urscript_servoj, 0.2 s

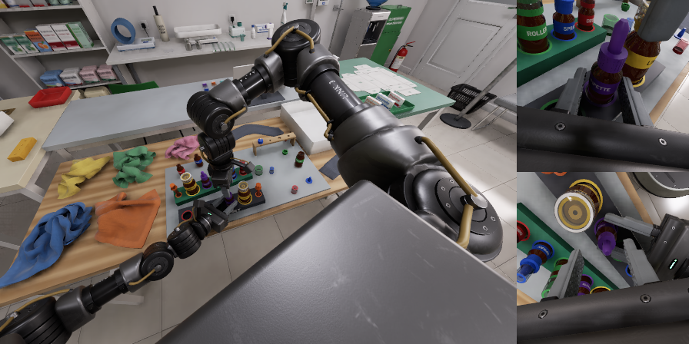R joints 103 22 -112 119 -70 3 134, 446 -157 136, 0 -1 -100, -77 64 0, 50. L joints 47 17 -97 101 9 -23 -131, 445 -147 52, 37 -88 -31, -92 -38 0, 41. Torso joints 695. Base. Head -36 51. Camera 112 -44 636, 51 -37 -78, -59 -81 0
servoj([1.7958, 0.3864, -1.9464, 2.0688, -1.2249, 0.0483, 2.3411]) # right
rq_move(139) # right
servoj([0.8276, 0.2906, -1.6910, 1.7628, 0.1501, -0.3969, -2.2789]) # left
rq_move(161) # left
set_torso([0.695])
set_base([0.000, 0.000, 0.0000])
set_head([-0.6269, 0.8900])

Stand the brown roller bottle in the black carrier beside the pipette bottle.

servoj([1.8802, 0.4693, -1.9956, 2.1179, -1.1963, 0.0942, 2.4364]) # right
rq_move(125) # right
servoj([0.8282, 0.3264, -1.6936, 1.8126, 0.1538, -0.4109, -2.2859]) # left
set_base([0.000, 0.000, -0.0003])
